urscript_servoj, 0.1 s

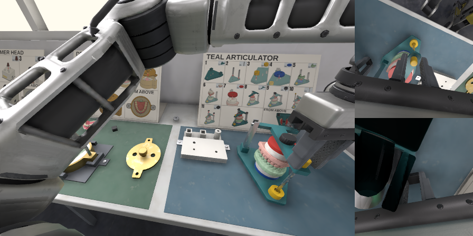R joints 97 40 -95 84 95 -91 -90, 509 -209 14, 0 0 -100, 71 70 0, 22. L joints 119 -7 -90 80 119 -92 -68, 338 -120 140, 0 0 -100, -42 91 0, 26. Torso joints 235. Base. Camera 121 36 326, 75 33 -57, 40 -91 0
servoj([1.6967, 0.6928, -1.6504, 1.4741, 1.6660, -1.5821, -1.5686]) # right
rq_move(204) # right
servoj([2.0768, -0.1191, -1.5700, 1.3947, 2.0765, -1.5981, -1.1815]) # left
rq_move(194) # left
set_torso([0.235])
set_base([0.000, 0.000, 0.0000])

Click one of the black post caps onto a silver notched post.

rq_move(255) # right
set_base([0.000, 0.000, 0.0001])
